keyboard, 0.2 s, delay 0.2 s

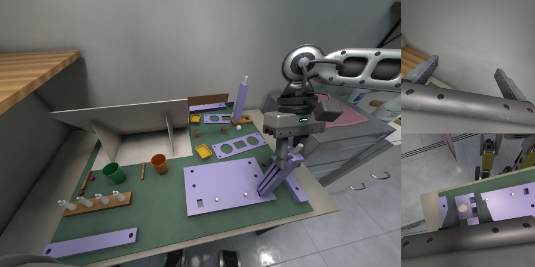R 208 276 171, 8 87 -49, -99 0 -16, 28. L -169 -232 427, -44 45 77, 87 0 50, 110. Base. Head 5 46. Camera 510, 0 72 69, 100 0 0

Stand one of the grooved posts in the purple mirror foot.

R> f9 x10
